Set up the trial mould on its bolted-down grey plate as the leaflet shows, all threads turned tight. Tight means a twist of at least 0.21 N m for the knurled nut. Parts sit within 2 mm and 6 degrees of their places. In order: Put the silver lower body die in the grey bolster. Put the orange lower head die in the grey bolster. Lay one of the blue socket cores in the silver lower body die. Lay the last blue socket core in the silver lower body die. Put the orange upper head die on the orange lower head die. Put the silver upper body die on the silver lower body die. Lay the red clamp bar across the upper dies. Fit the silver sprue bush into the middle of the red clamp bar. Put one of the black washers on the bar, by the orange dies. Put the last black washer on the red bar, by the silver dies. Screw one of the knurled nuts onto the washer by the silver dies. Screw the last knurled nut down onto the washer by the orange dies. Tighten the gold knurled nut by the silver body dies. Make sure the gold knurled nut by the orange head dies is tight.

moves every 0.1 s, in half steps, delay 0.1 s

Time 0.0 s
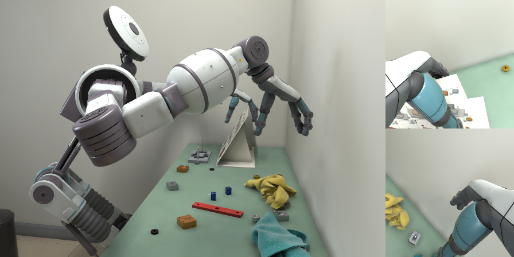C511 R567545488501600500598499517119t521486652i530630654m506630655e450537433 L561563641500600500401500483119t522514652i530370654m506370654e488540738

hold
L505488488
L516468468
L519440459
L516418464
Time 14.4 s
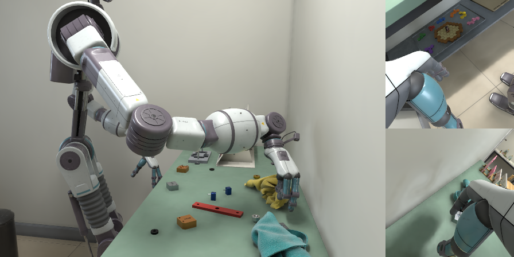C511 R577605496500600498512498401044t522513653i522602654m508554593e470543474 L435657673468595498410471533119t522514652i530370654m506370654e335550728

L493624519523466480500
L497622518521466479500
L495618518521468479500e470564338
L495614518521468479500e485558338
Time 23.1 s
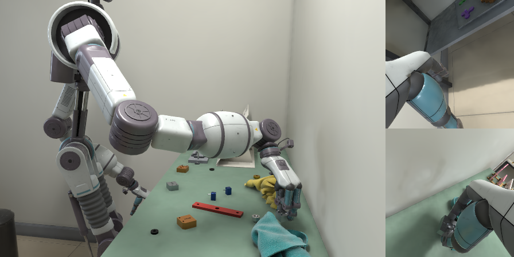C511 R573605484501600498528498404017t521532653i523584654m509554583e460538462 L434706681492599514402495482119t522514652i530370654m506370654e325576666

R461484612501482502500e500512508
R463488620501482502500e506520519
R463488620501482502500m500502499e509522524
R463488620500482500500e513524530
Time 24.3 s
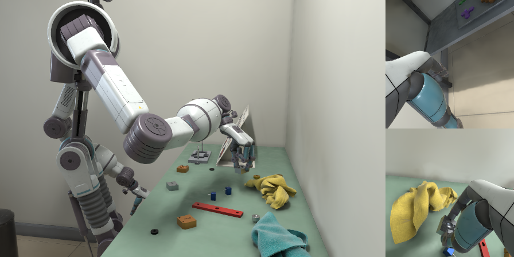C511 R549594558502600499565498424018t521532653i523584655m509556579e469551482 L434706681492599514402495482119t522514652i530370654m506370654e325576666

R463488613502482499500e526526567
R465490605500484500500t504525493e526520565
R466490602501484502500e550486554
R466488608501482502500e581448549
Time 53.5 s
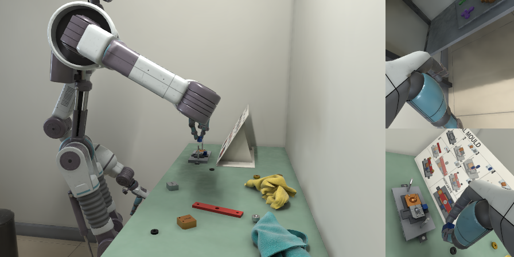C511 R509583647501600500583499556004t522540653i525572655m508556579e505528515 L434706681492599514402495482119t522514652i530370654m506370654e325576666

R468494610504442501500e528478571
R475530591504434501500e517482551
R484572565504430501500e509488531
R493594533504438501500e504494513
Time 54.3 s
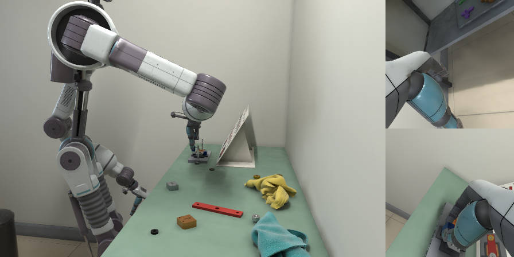C511 R502605671502600503518497598004t522540653i525572655m508556579e512522533 L434706681492599514402495482119t522514652i530370654m506370654e325576666

hold
hold
R500500500
hold
R502502501501506496500
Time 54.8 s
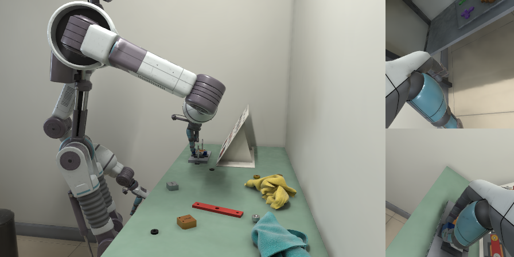C511 R502607671501600503517497599004t522540653i525572655m508556579e512523533 L434706681492599514402495482119t522514652i530370654m506370654e325576666

R505502503500514492500
R504504501499516490500
R502504501499514490500
R501506502498510494500t504517495i502485495
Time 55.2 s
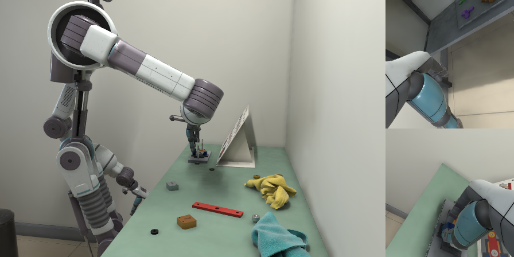C511 R503607671506600503524496597004t522540653i525572655m508556579e509528533 L434706681492599514402495482119t522514652i530370654m506370654e325576666

R501508502
R502508501501500502500
R502510499502500506500
R503512497502500508500
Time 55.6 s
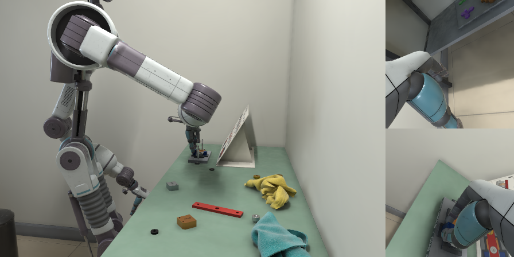C511 R503609671508600502528496596004t523540653i525573655m508556579e508531534 L434706681492599514402495482119t522514652i530370654m506370654e325576666

R502514499500500508500
R502510501500500506500
hold
hold
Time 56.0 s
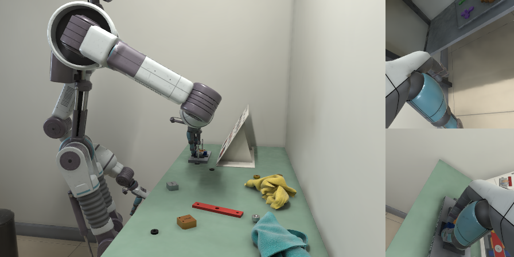C511 R503610671502600503528497596004t523540653i524573655m508556579e508530533 L434706681492599514402495482119t522514652i530370654m506370654e325576666

hold
R500504500t501508498i501492498
Rt500499500i500499500
Ri500501500
R500500500
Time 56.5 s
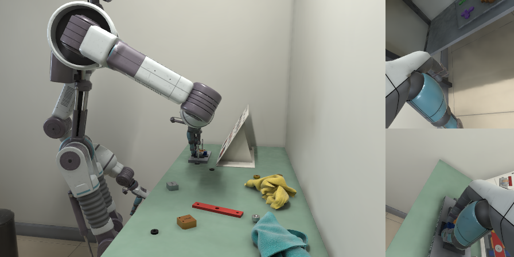C511 R503610671502600503528497596005t522539653i524573655m508556579e508530533 L434706681492599514402495482119t522514652i530370654m506370654e325576666

R500484500t501500500i500501500e508488498
R500462500500504500500t501499500i500501500e510480497
R500432500500516500500t500495500i499505500m500500501e508482493
R500408494501530502500t499491500i498510500m500501504e505488490
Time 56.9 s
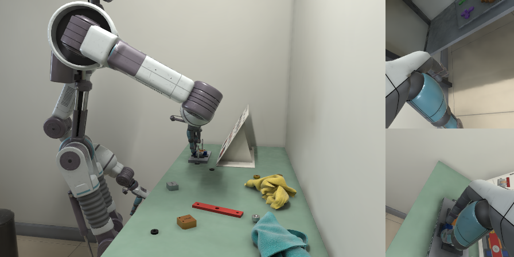C511 R503607671502600503529497596007t523538653i524575655m508556579e509528533 L434706681492599514402495482119t522514652i530370654m506370654e325576666

R498410465501542502500t499489500i498512500m500498508e498498471
R496426432498548501500t499489500i498512499m500496507e489504449
R495462401498546501500t500489500i499511499m500499507e478514427
R495494385498544501500t500489500i499511500m500500506e467520410
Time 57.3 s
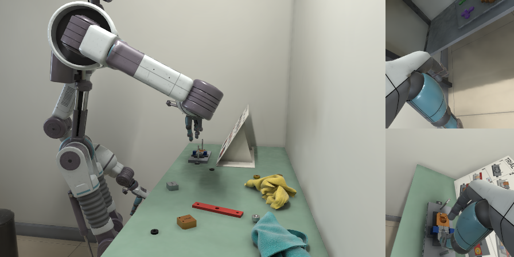C511 R503589664502600503555497583024t522527653i522587655m509554586e509528526 L434706681492599514402495482119t522514652i530370654m506370654e325576666

R494512376498542501500t500488500i500511500m500501505e459522404
R494512376498540501500t500488500i500511500e457516404
R494516376498540501500t500493500i500508500e453512406
R494514376498540501500e452508408
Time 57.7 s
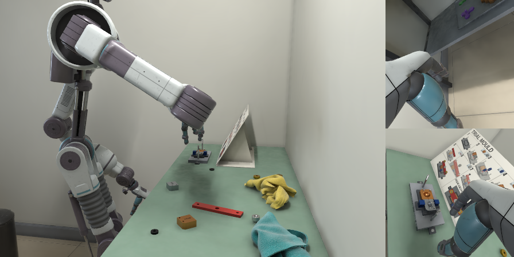C511 R502588638501600503579497562045t522512653i522602654m509554592e500531505 L434706681492599514402495482119t522514652i530370654m506370654e325576666

R494512376498540501500e448502411
R494516375496540501500e445498414
R494514376496540501500e443492415
R492514377498540501500e442488417
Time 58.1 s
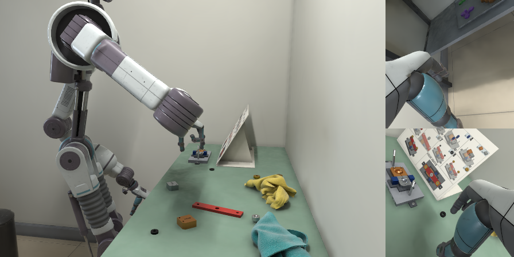C511 R501591611501600502593498536050t522509653i521606655m509554593e488532485 L434706681492599514402495482119t522514652i530370654m506370654e325576666

R492514377498542501500e440482418
R494512376498542501500e439476422
R494512376496540501500e438468425
R492516375496540501500e436466427
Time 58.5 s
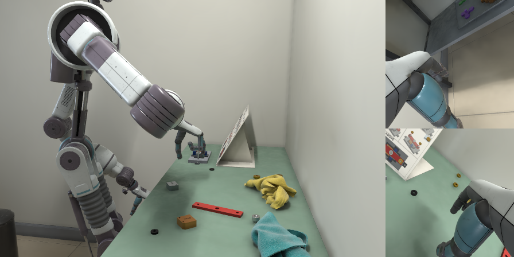C511 R499593585502600502600498505050t522509653i521606655m509554593e475528467 L434706681492599514402495482119t522514652i530370654m506370654e325576666

R494512376498540499500e438458431
R494514376498540501500e441454436
R494512376498540501500e440448441
R495512378498540501500e442446446
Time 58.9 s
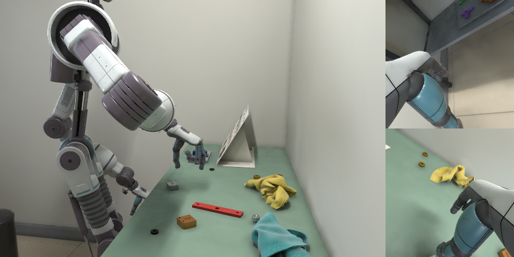C511 R498596558501600501597499475050t522509653i521606655m509554593e461518451 L434706681492599514402495482119t522514652i530370654m506370654e325576666

R495510378498540501500e444442452
R493514379496540501500e449442457
R495510378498540501500
R495512378498540501500
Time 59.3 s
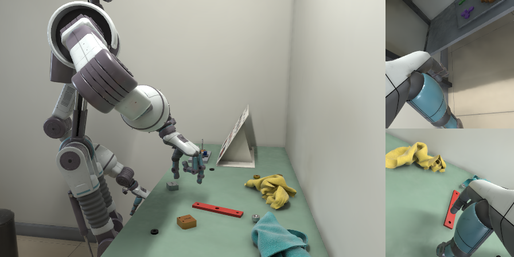C511 R497599531501600500585499447050t522509653i521606655m509554593e448505439 L434706681492599514402495482119t522514652i530370654m506370654e325576666

R495512378498540501500
R495510380498540501500
R495510385498538499500
R494512397498534499500
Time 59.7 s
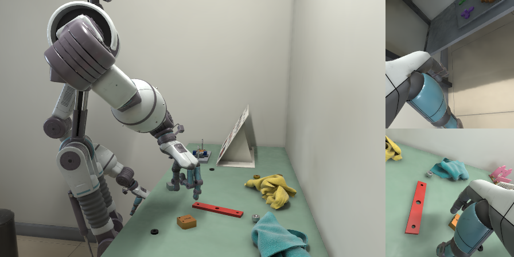C511 R495601504501600500565499424050t522509653i521606655m509554593e438492432 L434706681492599514402495482119t522514652i530370654m506370654e325576666

R496516432498526501500
R500520466498518501500
R501516489
hold
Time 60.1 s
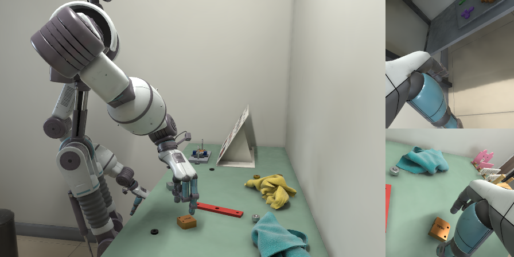C511 R495605488501600499548499412050t522509653i521606655m509554593e434486431 L434706681492599514402495482119t522514652i530370654m506370654e325576666

hold
R498500501500500500500
R500502500t500504500i500498500
R503510497t500507500i500495500
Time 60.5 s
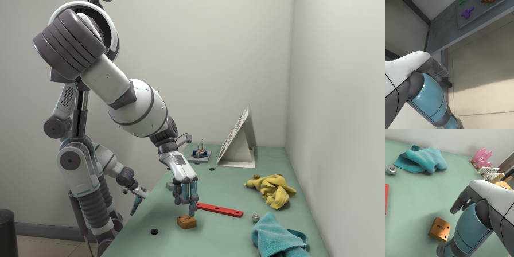C511 R495606488501600499547498412050t522509653i521606655m509554593e434487431 L434706681492599514402495482119t522514652i530370654m506370654e325576666

R505520496t500510500i500491500
R507534496t500511500i500490500
R507544496500498500500t500511500i501489500
R505538496t500510500i501489500
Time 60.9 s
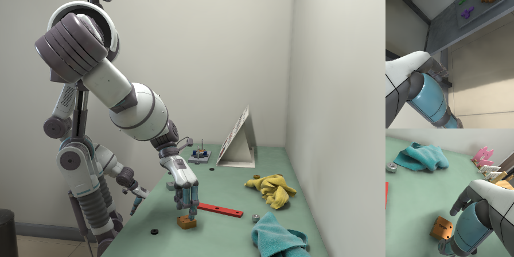C511 R496610487501600499547498412036t522519653i521597655m509554593e435490431 L434706681492599514402495482119t522514652i530370654m506370654e325576666

R501524498t500509500i501490500
R499512498t500497500i500499500
Rt501506498i501492498m500500498
Rt501517496i502483496m500499496
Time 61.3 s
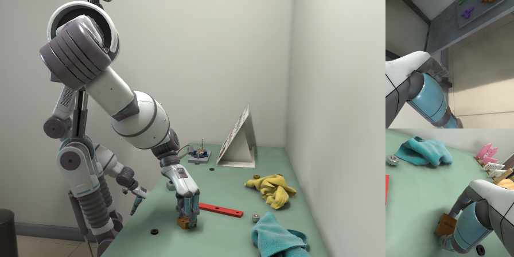C511 R496616486501600499548499412026t521526654i522589655m509554593e437493432 L434706681492599514402495482119t522514652i530370654m506370654e325576666

R501500502t502524494i503477494
Rm500500496
R502496499t502525494i504475494m500500496
R500482500500498500500m500500496
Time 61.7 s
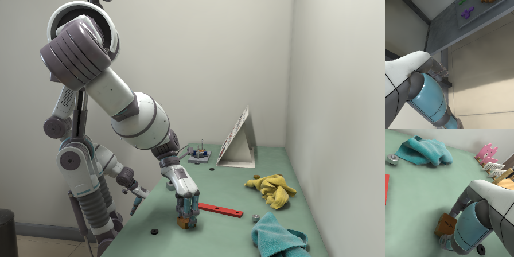C511 R496616486501600499548498412023t522527653i522588654m509554588e437493432 L434706681492599514402495482119t522514652i530370654m506370654e325576666

R499462504500492500500m500500496
R500434515501470502500m500500496
R503416530501448502500
R504436570501436502500m500501497
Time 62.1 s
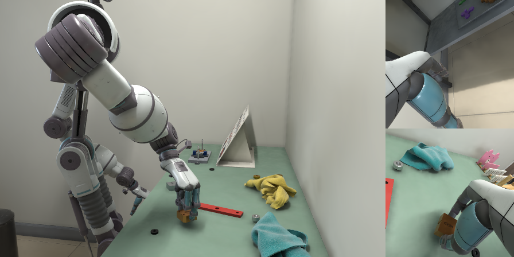C511 R497609488500600499557499418023t521527653i523587655m509554583e434487431 L434706681492599514402495482119t522514652i530370654m506370654e325576666

R507468607501434502500
R512486622501434502500
R515488625502436499500t503525494m500501498
R512488624504436501500e529534512
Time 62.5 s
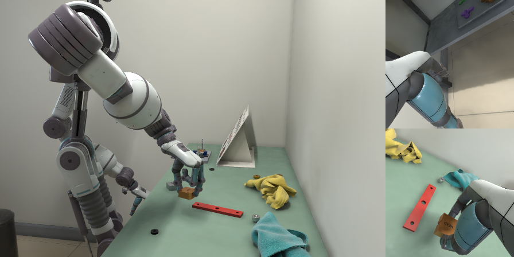C511 R498599508499600498589499454023t521527653i523587655m509555580e433486431 L434706681492599514402495482119t522514652i530370654m506370654e325576666

R508488625502434501500e538534516
R511486626502434501500
R511486626502436501500
R513486626504436501500
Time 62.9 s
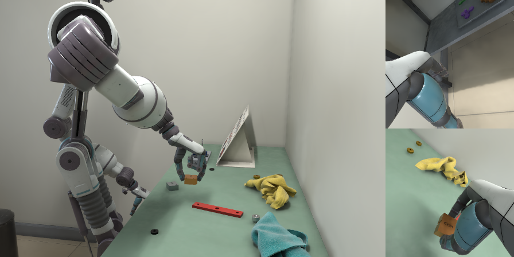C511 R500597535499600498600501502024t521527653i523587655m509556579e442495434 L434706681492599514402495482119t522514652i530370654m506370654e325576666

R513488626504434501500
R510488624502434501500e566538541
R510486624502434501500e578532550
R513486626503436503500e584530558
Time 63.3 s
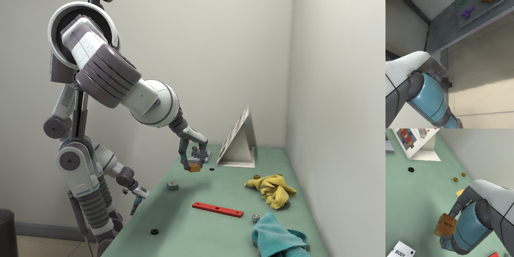C511 R502594562500600498587501549024t521527653i523587655m509556579e454505442 L434706681492599514402495482119t522514652i530370654m506370654e325576666

R511488626503436503500e591526567
R511486628504434501500e600516576
R511486626505434503500e606506587
R511484626503436503500e609496599
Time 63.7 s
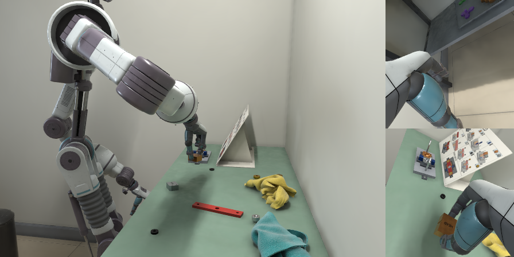C511 R505592589500600499554501584024t521527653i523587655m509556578e474511456 L434706681492599514402495482119t522514652i530370654m506370654e325576666

R513482628502436501500e609486611
R511486628502434501500e606478623
R511486626503434503500
R511486626501436504500
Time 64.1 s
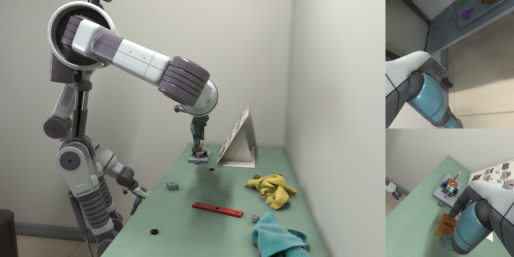C511 R507589616500600499507501600024t521527653i523587655m509556578e497509480 L434706681492599514402495482119t522514652i530370654m506370654e325576666

R511484626502436501500
R510484624502434501500
R510484624502434501500
R509486627502436501500e529518667
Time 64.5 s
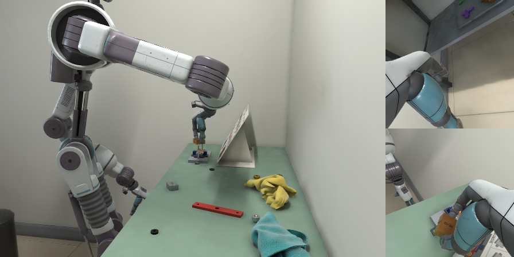C511 R510587643499600500459500591024t521527653i523587655m509556578e513508512 L434706681492599514402494482119t522514652i530370654m506370654e325576666

R508490623502436499500e519512674
R509500612501434498500e504510674
R510516602502434499500e489512672
R505546572502436499500e476522651
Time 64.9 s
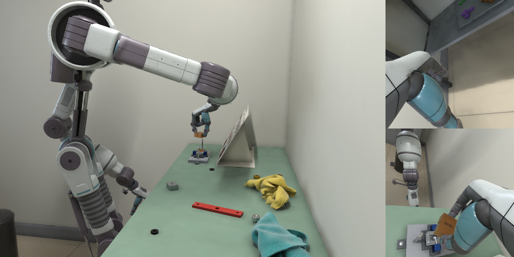C511 R512586670498600500420498561024t521527653i523587655m509556578e517512549 L434706681492599514402494482119t522514652i530370654m506370654e325576666

R502582533501438498500e467532619
R502584506501454498500e469532578
R503558497501476498500t504525494i503476493e480520539
R503528495
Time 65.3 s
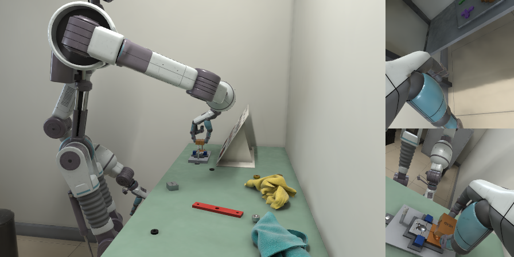C511 R512600680497600501402497521024t521527653i523587655m509556578e511518576 L434706681492599514402494482119t522514652i530370654m506370654e325576666

R499512496
R500500500499500498500
hold
hold
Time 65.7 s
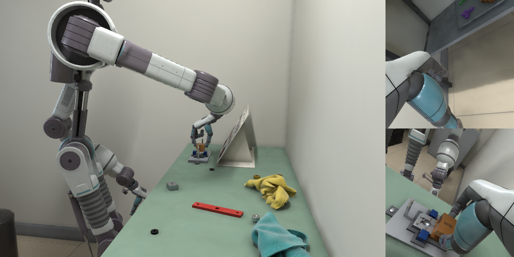C511 R513604679498600501402498518024t523527653i522587655m509556578e509520578 L434706681492599514402495482119t522514652i530370654m506370654e325576666

R501502498499498498500
R502504499501496498500e495510504
R502506499501496498500e490518503
R500506500e492518502
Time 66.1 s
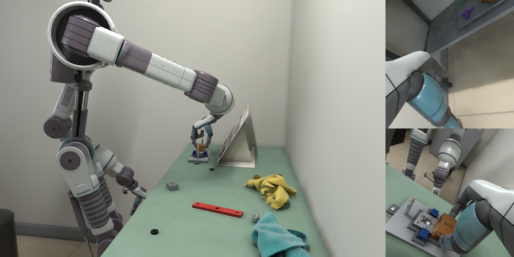C511 R513604679499600501401499516024t523527653i522587655m509556578e509520578 L434706681492599514402495482119t522514652i530370654m506370654e325576666

R500506500
R500508500
R502508499
R500508500
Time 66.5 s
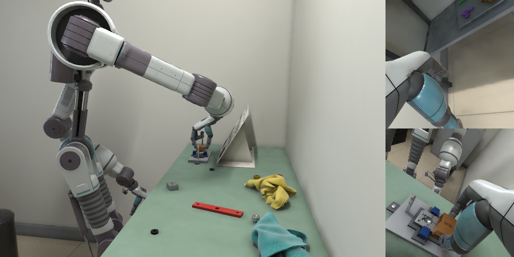C511 R513606680499600501401499515024t523527653i522587655m509556578e507523579 L434706681492599514402495482119t522514652i530370654m506370654e325576666

R500506500
Rt501526494
hold
hold
Rt501523495i503478495
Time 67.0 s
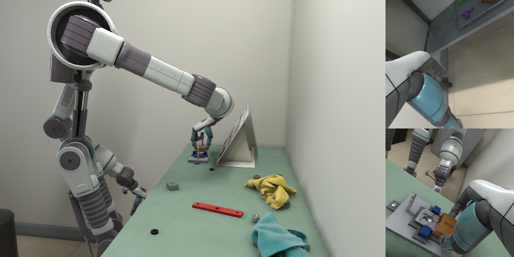C511 R513607680499600501401499515024t523527653i522587654m509556578e507524579 L434706681492599514402495482119t522514652i530370654m506370654e325576666

R499504498t500510498i501490498
Rt500499500i500500499
R500500500i500501500
R500486500
R499466496500498500500t501500500i500501500
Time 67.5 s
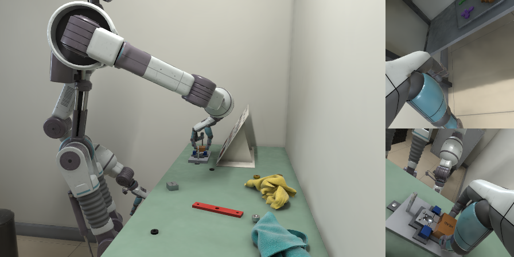C511 R513608679499600501401499515027t522525653i522589654m509556578e507524579 L434706681492599514402494482119t522514652i530370654m506370654e325576666

R494450473500492500500t500499500i500501500
R485450444500488500500t500495500i499506500m500499502
R479472408498486501500t499492500i499509500m500499507e525486411
R474494385499486502500t499490500i499511500m500498509e522494393
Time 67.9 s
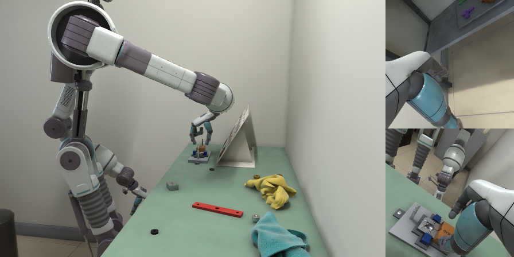C511 R511598674500600501401500510029t523523653i522591655m509555579e511521571 L434706681492599514402495482119t522514652i530370654m506370654e325576666

R471506375499486502500m500499509e514502385
R469508376499486502500i500504500m500500507e506502388
R469506376499486502500m500501505e500498389
R469506376499486502500e495496393
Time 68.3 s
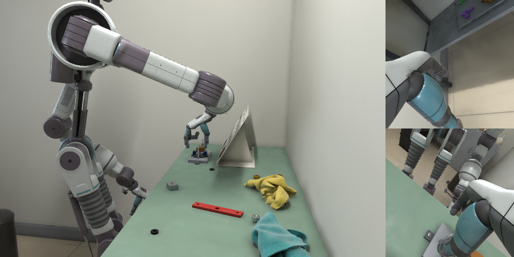C511 R505598648500600501400500500043t522514653i521601655m509553590e514520546 L434706681492599514402495482119t522514652i530370654m506370654e325576666

R469508376499486502500e489494395
R469508376499486502500e486492398
R469508376497484503500e482490399
R468510374497484503500e478490400
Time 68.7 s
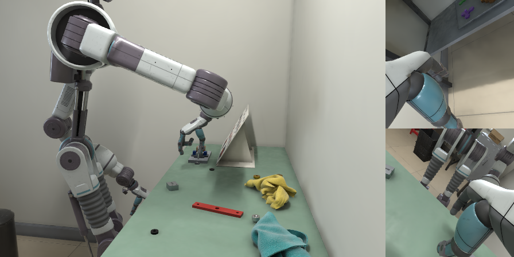C511 R498599621500600501401500489044t522513653i521602655m509554593e512518522 L434706681492599514402495482119t522514652i530370654m506370654e325576666

R469508376499486502500e472486400
R469506376499486502500e468482399
R469506376498486501500e462480403
R467508376496486501500e459480406
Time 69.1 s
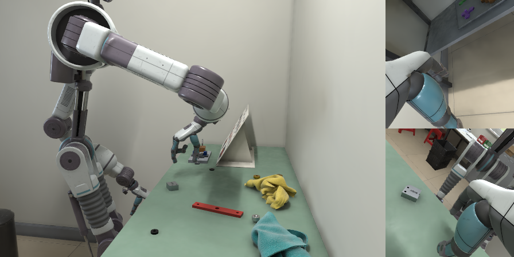C511 R492601594499600501402499478044t522513653i521602655m509554593e506515500 L434706681492599514402495482119t522514652i530370654m506370654e325576666

R470508380497486503500e457478411
R472510392499486502500e455480420
R481514424498490501500e467488447
R490518459498494501500
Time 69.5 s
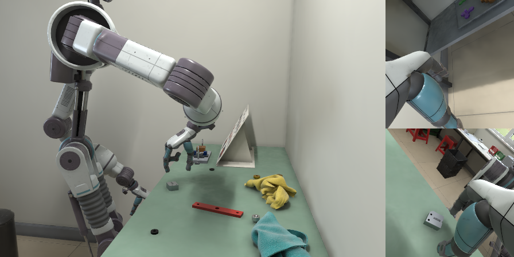C511 R485603569499600501405499468044t522513653i521602655m509554593e496510480 L434706681492599514402495482119t522514652i530370654m506370654e325576666

R495514485
hold
hold
R499500498
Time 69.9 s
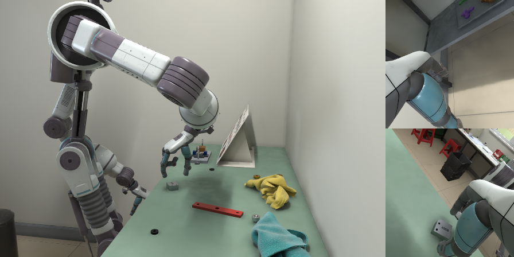C511 R484605563498600500406498465044t522513653i521602655m509554593e494510476 L434706681492599514402495482119t522514652i530370654m506370654e325576666

hold
hold
R496508499t499504500i500496500
R491520497498498501500t499508500i500493500
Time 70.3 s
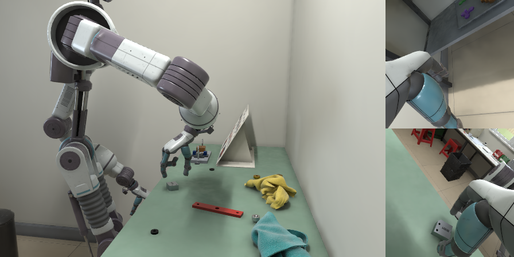C511 R484605563498600500406498466044t522513653i521602655m509554593e494510476 L434706681492599514402495482119t522514652i530370654m506370654e325576666

R488536495t500511500i501490500
R488544495500498500500t500511500i501490500
R493540498t500510500i501489500
R498528499t500509500i501489500
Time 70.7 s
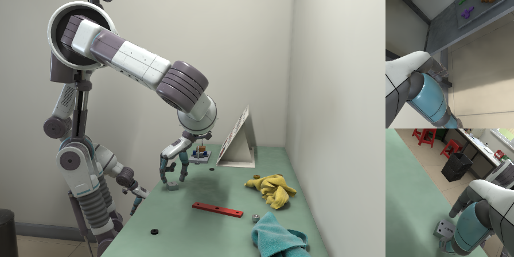C511 R481612562498600499407498464029t521524653i522592655m509554593e493514477 L434706681492599514402494482119t522514652i530370654m506370654e325576666

Rt500509500i500495500
Rt501501499i501497499
R500502500t501510497i502488497m500500497
R500502500t502519495i503478494m500499496
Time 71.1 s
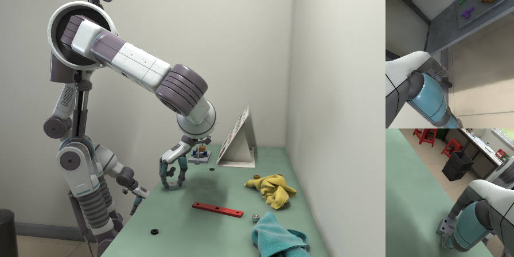C511 R481616562498600499407498464019t521530653i522585655m509554593e493515478 L434706681492599514402495482119t522514652i530370654m506370654e325576666

Rt502523494i503476493
R500496500t503525494i504476493m500500496
R500484500t503525493m500500496
R501464502500502500500m500500496
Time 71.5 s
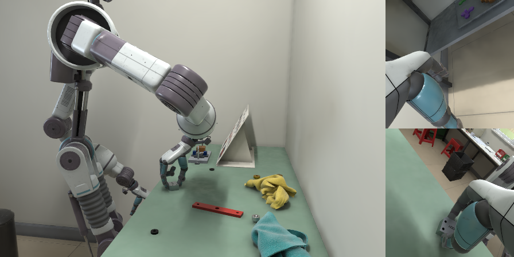C511 R481616562498600499407498464017t521530653i523582654m509554588e493515478 L434706681492599514402495482119t522514652i530370654m506370654e325576666

R503434511500506500500m500500496e508468491
R508414527500510500500e514462498
R519430563500514500500i503475492m500500496e530482531
R529458598500514500500e545504568
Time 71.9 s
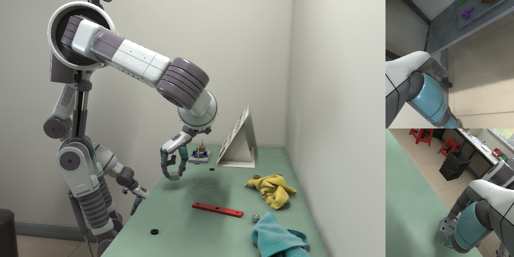C511 R482603565499600499405498468017t521531653i524583655m509554583e494510477 L434706681492599514402495482119t522514652i530370654m506370654e325576666

R533476617500514500500m500501497e552516589
R536476619500514500500e548512592
R533478617500512500500e543512594
R533478616502512499500e536510593
